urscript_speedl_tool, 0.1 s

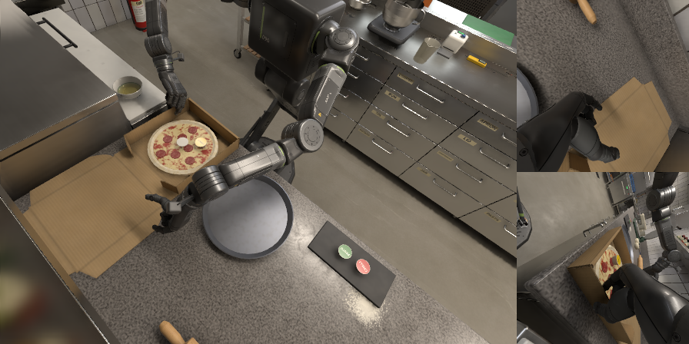R -246 720 695, -27 88 -40, 82 0 -57, 8, tips 15 31 124, 15 63 126, 6 44 66, -10 40 59, -22 41 53. L -214 670 252, -87 40 28, -14 -76 64, 54, tips 15 0 124, 15 -94 125, 6 -44 74, -10 -40 66, -21 -39 60. Base. Camera 765, 10 85 52, 99 -12 0

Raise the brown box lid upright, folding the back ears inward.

speedl(in_tool([0.000, 0.000, 0.000, 0.00, 0.00, 0.00]), a=5) # right
rq_move(201) # right
set_thumb([0.000, 0.000, 0.000]) # right
set_index([0.012, -0.034, 0.006]) # right
set_middle([0.001, -0.020, 0.025]) # right
set_ring([0.000, 0.000, 0.000]) # right
set_little([0.000, 0.000, 0.000]) # right
speedl(in_tool([0.000, 0.000, 0.000, 0.00, 0.00, 0.00]), a=5) # left
rq_move(111) # left
set_thumb([0.000, 0.000, 0.000]) # left
set_index([0.000, 0.000, 0.000]) # left
set_middle([0.000, 0.000, 0.000]) # left
set_ring([0.000, 0.000, 0.000]) # left
set_little([0.000, 0.000, 0.000]) # left
set_base([0.000, 0.000, 0.00])
